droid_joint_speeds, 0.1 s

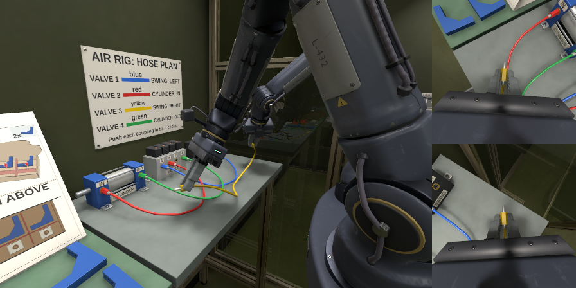R joints -7 20 -2 116 111 -49 106, 463 -296 92, 32 -42 -85, -80 -61 0, 13. L joints -26 30 1 113 119 -61 122, 448 160 94, 30 43 -85, 82 -57 0, 13. Torso joints 487. Base. Camera 140 531 320, 50 -83 -26, -85 -52 1

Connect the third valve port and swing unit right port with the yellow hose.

[0.14, 0.04, 0.07, -0.16, -0.08, 0.34, -0.64, 1.00, -0.01, 0.21, 0.15, -0.33, -0.11, 0.12, -0.56, 1.00, 0.000, 0.000, 0.000, 0.00]
